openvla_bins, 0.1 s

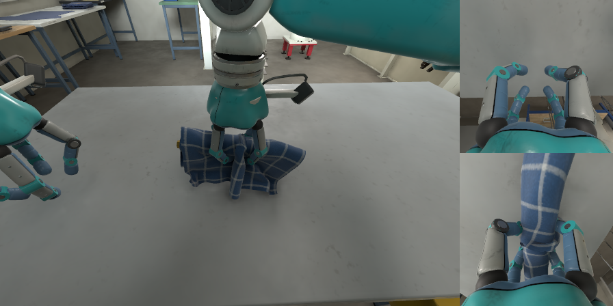R 10 -1 309, 0 72 70, -67 52 -53, 22, tips 0 -22 120, 20 0 119, 0 14 117, -10 0 116. L -250 36 244, 0 71 70, 70 -50 51, 40, tips 0 27 123, 27 0 123, 0 -27 123, -26 0 123. Base. Head 6 45. Camera 1167, 0 -71 -71

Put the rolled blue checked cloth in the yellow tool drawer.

144 130 123 128 128 128 14 128 128 128 128 128 128 128 128 128 128 128 128 128 128 128 128 128 128 81 128 128 128 128 128 128 128 128 128 128 128 128 128 128 128 128 128
